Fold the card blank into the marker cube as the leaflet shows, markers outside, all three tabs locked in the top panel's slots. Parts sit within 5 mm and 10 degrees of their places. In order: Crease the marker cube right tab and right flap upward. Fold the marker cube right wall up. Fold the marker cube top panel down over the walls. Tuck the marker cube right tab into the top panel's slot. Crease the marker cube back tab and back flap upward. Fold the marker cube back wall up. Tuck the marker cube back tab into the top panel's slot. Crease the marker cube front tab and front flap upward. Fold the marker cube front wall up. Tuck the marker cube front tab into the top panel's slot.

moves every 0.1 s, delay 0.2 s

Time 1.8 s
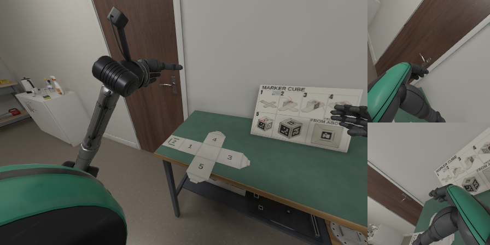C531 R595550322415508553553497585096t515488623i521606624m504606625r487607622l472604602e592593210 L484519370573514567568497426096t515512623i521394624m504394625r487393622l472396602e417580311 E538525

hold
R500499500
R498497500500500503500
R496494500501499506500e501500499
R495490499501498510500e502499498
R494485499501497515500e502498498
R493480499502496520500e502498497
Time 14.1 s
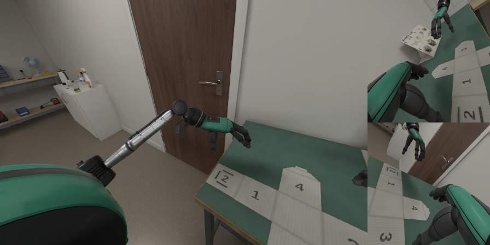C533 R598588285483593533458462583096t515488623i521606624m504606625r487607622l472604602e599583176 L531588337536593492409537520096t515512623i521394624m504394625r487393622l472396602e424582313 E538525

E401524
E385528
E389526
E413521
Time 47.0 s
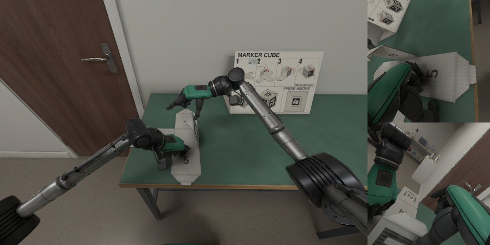C544 R496586350457591500409457501071t515488622i515604624m506543574r490540566l479539560e575578283 L491618318494600497417493444027t516483607i516424608m506456574r490459566l479461560e406589262 E500534

R492504501500500500500
R504498501500500501500t500503500
R516493501500500502500t500503500
R531490500500500504500t500499500
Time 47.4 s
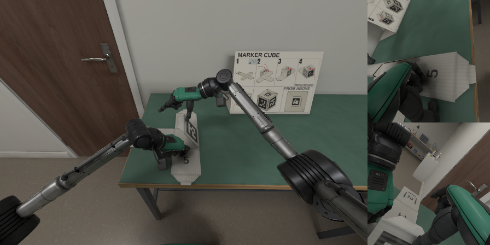C544 R490588350459591500409459501069t515490623i515604624m506543574r490540566l479539560e571578285 L491618318494600497417494444027t516483607i516424608m506456574r490459566l479461560e406589262 E500534

R540491500500500506500t500497500
R545496500500500507500t500496500
R544503497500500507500 L499506499
R536508484499500507500e526512476 L499497499i499492504
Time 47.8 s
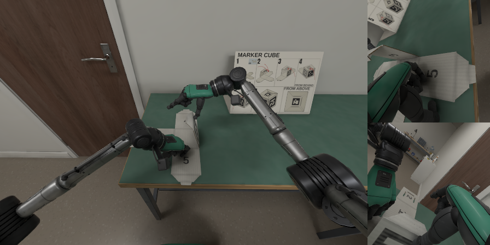C544 R499585350456590501410456501068t515491623i515604624m506543574r490540566l479539560e578579282 L491618318494600497417494444027t516483607i516424608m506456574r490459566l479461560e406589262 E500534

R527509469499500506500 L497485501499500501500i499492503
R520504460500505505500 L486474505501501497500
R514497458501511505500 L472471508503502494500i500504498
R508492463500513505500 L459480511505503491500i501507497
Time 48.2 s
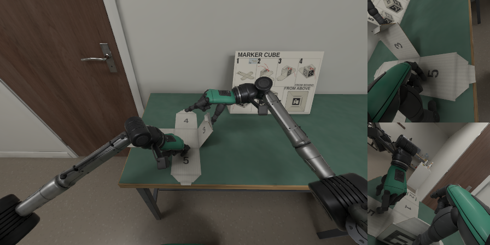C544 R516586343446584501416446502071t515487623i515604624m506543574r490540566l479539560e588584271 L491615318494600496417493444031t516483607i515417611m506456574r490459566l479461560e406588262 E500534

R504490472500513504500 L452491513507503488500
R502492481500511503500 L449499515507503487500
R501494487500507503500 L449502515507503487500
R500497493500503502500 L449502516507503487500i500501500
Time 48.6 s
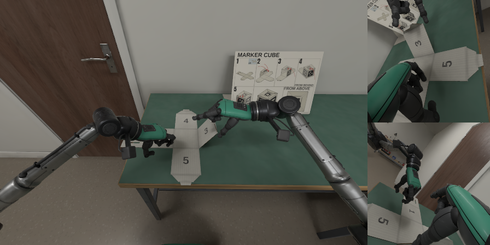C544 R520584329442580513421440516071t515488623i515604624m506543574r490540566l479539560e600590251 L476607323507600503415507447028t516483607i516422608m506456574r490459566l479461560e393581254 E500534

L448501516507503487500
L448501515507503487500
L449502515507503487500
L449503515507503487500
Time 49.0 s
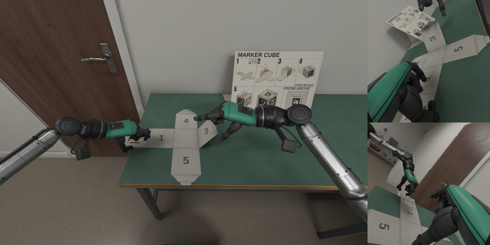C544 R521582325440579517424438521071t515488623i515604624m506543574r490540566l479539560e602590246 L455606329526596513416529454028t516483607i516423608m506456574r490459566l479461560e383575240 E500534

L450502515506503487500
L454502514506503488500
L460502512506503490500
L470502509504503492500
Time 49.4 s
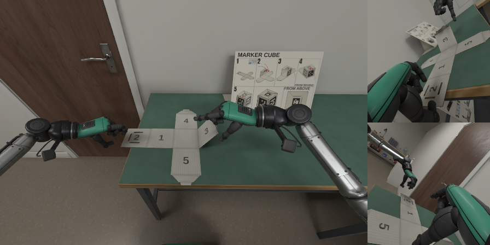C544 R521582325440579517424438521071t515488623i515604624m506543574r490540566l479539560e602590246 L436607335542588520421547460028t516483607i516424608m506456574r490459566l479461560e385579237 E500534

L479501507503502494500
L489501504
L497501501
hold
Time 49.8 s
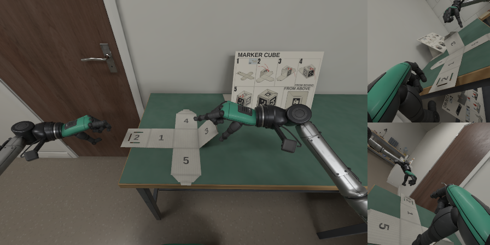C544 R521582325440579517424438521071t515488623i515604624m506543574r490540566l479539560e602590246 L420607340556579526428562468028t516483607i516424608m506456574r490459566l479461560e389582242 E500534

hold
hold
Lt501501503i500497505m500500504r500501501
Lt503509512i500488514m499499520r500503512l501502505
Lt501519516i502477516m498472544r498492538l501500525
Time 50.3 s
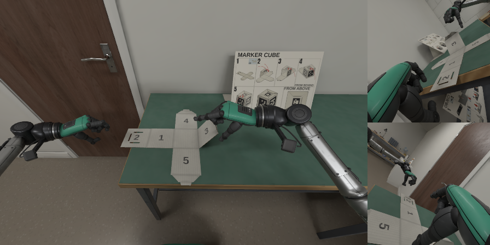C544 R521582325440579516424438521071t515488623i515604624m506543574r490540566l479539560e602590246 L419607341556579526428562468028t516483607i516424608m506456574r490459566l479461560e389583243 E500534

Lt497524512i504476509m498446545r496453554l497477546
Lt498519505i505486502m499447528r496435541l492442539
Lt499511500i503494499m500469507r499444516l492440518
Lt499505500i502498500m500483500l497463499
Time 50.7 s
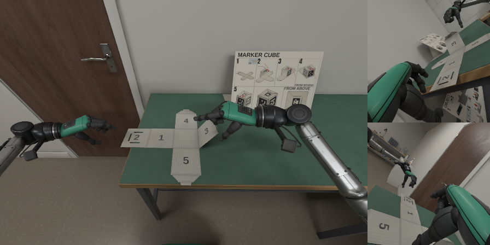C544 R521582325440579516424438521071t515488623i515604624m506543574r490540566l479539560e602590246 L419607341556579525428562468069t517501623i518400625m504433618r488451606l479460587e389583243 E500534

Lr501490498l500486495
Lt499501500l500492496
hold
R498500499500502498500 L500502500t500495502i500505502m500505500r500505500l500506503
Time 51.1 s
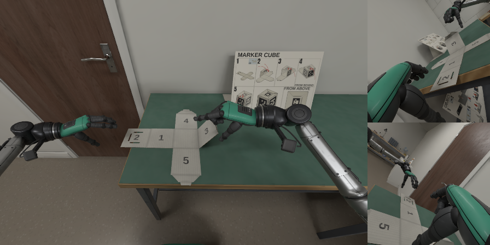C544 R521582325440579516424438521071t515488623i515604624m506543574r490540566l479539560e602590246 L419607341556579525428562468096t515512623i521393624m504398625r487396622l472402606e389582243 E500534

R494501497500505496500 L500506499500499499500t500490501i500511501m500511500r500511500
R488502495500508492500 L500512499501498498500t500488501i500511501m500512500r500512500l501509504
R483503492500511489500 L500517499502497497500t500488500i500511500m500512500r500512500l501509503
R480502491501513488500 L500520499502496496500t500488500i500511500m500512500r500512500l500510502
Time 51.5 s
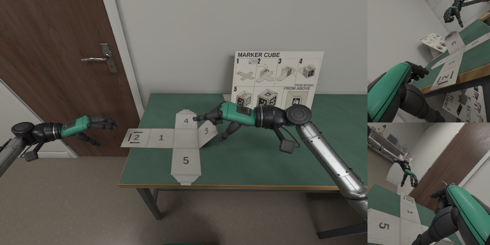C544 R520582325442580518424440523071t515488623i515604624m506543574r490540566l479539560e603590245 L419608341556579526428562468096t515510624i521397625m504397625r487396622l472400605e389583243 E500534

R479503491501513487500 L501520499502496496500t500488500i500511500m500512500r500512500l500509501
R479505491501514488500 L501520498502496497500t500495500i500510500m500506500r500506500l500506500
R479508492502515489500 L501520499502497497500t500496500i500504500m500505500r500505500l500503500
R480512493503517492500 L501520499502497496500t500496500i500503500m500503500r500503500
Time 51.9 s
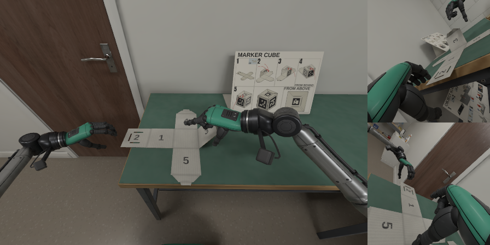C544 R512584322462589527419454537071t515488623i515604624m506543574r490540566l479539560e605587248 L419616341559575531434567466062t515492624i521414626m504415625r487415622l473415609e393587241 E500534

R483516495503518495500 L502520499502496496500i500502500m500503500e507508498
R485521497504518499500 L503520498502496497500t500492499i500506499m500502499
R487525499506517503500 L505520498502496497500t500499500i500501500m500501500
R489527502507515506500 L505519499502496497500
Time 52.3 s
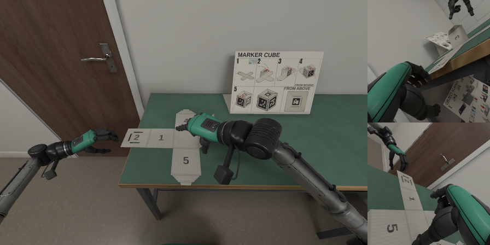C544 R505589319481591536426462555071t515488623i515604624m506543574r490540566l479539560e597593250 L420624340561570536439571465052t515487624i521420626m504420625r487419622l473418609e396591240 E500534

R490527506509510507500 L506517499502496497500
R491523508510505507500 L506513499502497497500
R493517507509502506500 L505510499501498498500
R496511505507500504500 L503506499501498499500
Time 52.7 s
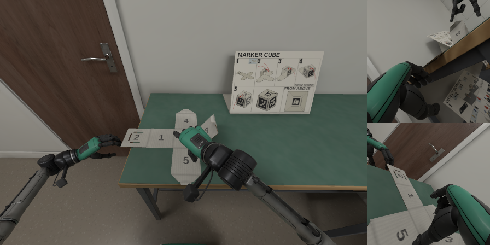C544 R500599321482586548442451565071t515488623i515604624m506543574r490540566l479539560e588602239 L422632340562566542445575463049t515485624i521421626m504421625r487420622l473418609e401595239 E500534

L501503500
hold
hold
hold
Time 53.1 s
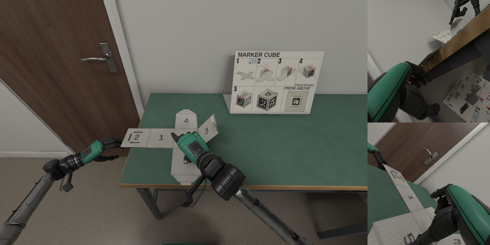C544 R497604323478580556446442561071t515488623i515604624m506543574r490540566l479539560e586604232 L423635340562564545447577463049t515486624i521421626m504421625r487420622l473418609e403597238 E500534

R500504500
R500508500
R500508500
R501509500e502499499
R501509501
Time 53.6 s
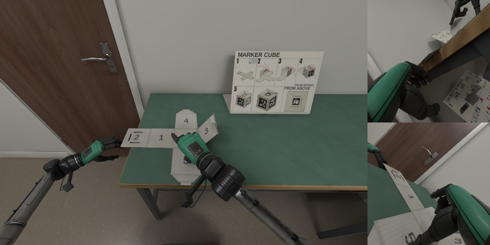C544 R497605323478579557446442561071t515488623i515604624m506543574r490540566l479539560e586604232 L423635340562564545447577463049t515486624i521421626m504421625r488420622l473418609e403597238 E500534

hold
Rt503497499
Rt503496499
Rt504496499
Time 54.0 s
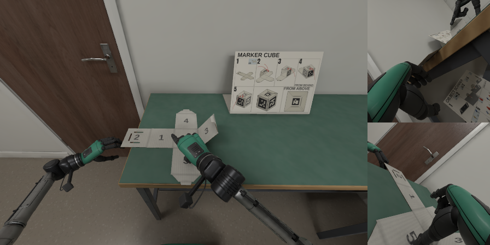C544 R497606323479580556446443561068t513490624i515604624m506543574r490540566l479539560e587604233 L423635340562564545447577463049t515486624i521421626m504421625r487420622l473418609e403597239 E500534

Rt504495499
L506500500
Rt505494498 L518500500
L525499500499501500500
L522497501500503500500
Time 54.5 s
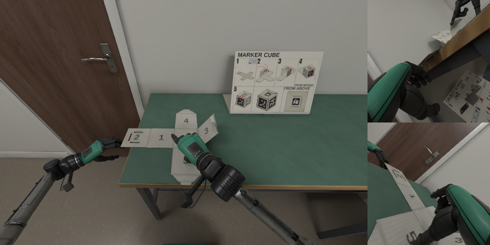C544 R497606323479580556446443561068t513490624i515604624m506543574r490540566l479539560e587604233 L423635340562564545447577463049t515486624i521421626m504421625r487420622l473418609e403597238 E500534

Rt506494498 L514490503500505500500
Rt506493498 L508479503500507500500
L504469503500509500500e488489510
Rt507493498 L504464504500510500500e487487512
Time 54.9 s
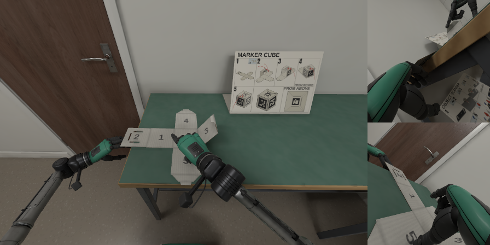C544 R497606323479580556445443561069t514490623i515604624m506543574r490540566l479539560e587604233 L433633340564564542446577465049t515486624i521421626m504421625r487420622l473418609e405599238 E500534

L508462504500511499500e489488514
Rt507493497 L513462504500511499500
Rt508492497 L517461504500510500500
Rt509492497 L522461504500510500500
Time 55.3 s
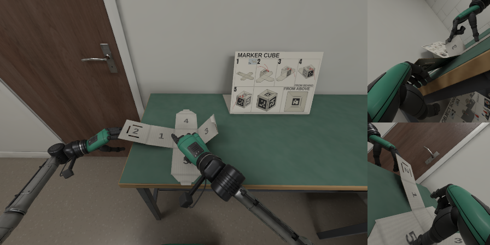C544 R497606323479580556445443561069t514489623i515604624m506543574r490540566l479539560e587604233 L436619341570564532442577474049t515486624i521421626m504421625r487420622l473418609e400594242 E500534

Rt507492497 L527463503499509500500
Rt506491497 L531465503499508500500
Rt505491496 L533467503500508500500m500499500
Rt503491496 L535469502500507499500e504495516
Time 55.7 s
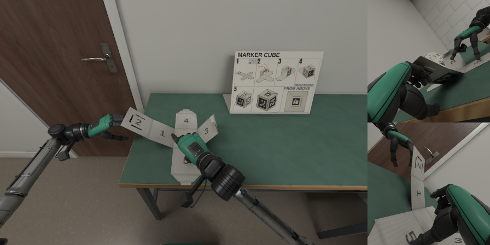C544 R497606323479580556445443561069t515489623i515604624m506543574r490540566l479539560e587604233 L445603342573564522438576482049t515486624i521421626m504421625r487420622l473418609e399591248 E500534

L537473502500506499500
L538477501500504500500
Rt501491496 L539482500500502500500
Rt503490496 L538488500
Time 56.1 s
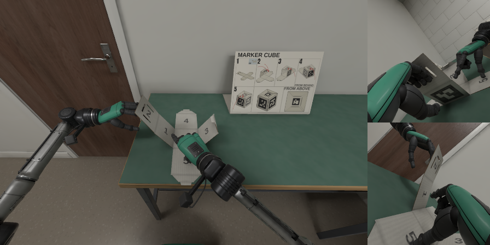C544 R497606323479580556445443561070t514489623i515604624m506543574r490540566l479539560e587604233 L460590342575564514437577488049t515486624i521421626m504421625r487420622l473418609e401589255 E500534

Rt501490496 L536493500
Rt504490497 L535497500
Rt502490497 L531500500500500502500e507501507
Rt503490496 L525503500500500506500e501496508
